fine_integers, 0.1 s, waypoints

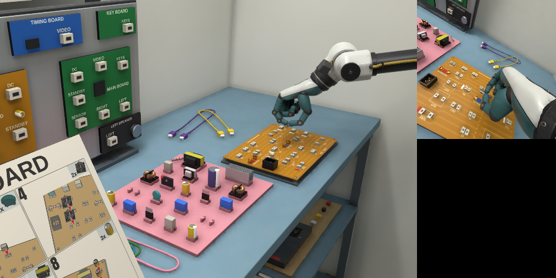R 417 -502 69, 8 22 -97, 95 -31 1, 0, tips 18 36 106, 19 52 108, 7 44 67, -10 42 60, -22 40 54. Base. Camera 420 589 489, 17 -90 -40, -98 -20 3
41666,-50178,6853,-24246,-17567,-2937,0,1777,3608,10606,1899,5244,10797,669,4411,6710,-989,4194,5984,-2154,3992,5421,0,0,0

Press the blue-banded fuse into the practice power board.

41743,-50158,3958,-24261,-17571,-2950,54,1786,3826,10501,2001,4849,10565,666,4418,6732,-996,4202,5925,-2127,3985,5418,44,36,-3
